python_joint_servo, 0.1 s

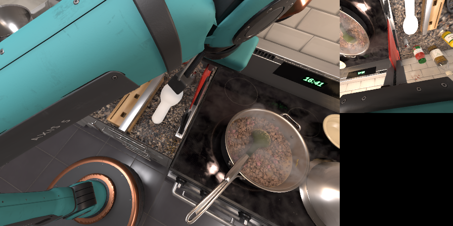R joints 38 -5 76 17 85 -36, 561 -309 1255, 48 0 -88, 1 100 0, 3. Camera 297 -329 1512, 40 15 -90, 45 -89 5
arm.servo_j([0.665, -0.088, 1.334, 0.299, 1.492, -0.620])
arm.gripper.move(0.003)

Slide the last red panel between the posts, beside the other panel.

arm.servo_j([0.664, -0.091, 1.344, 0.299, 1.484, -0.621])
arm.gripper.move(0.000)
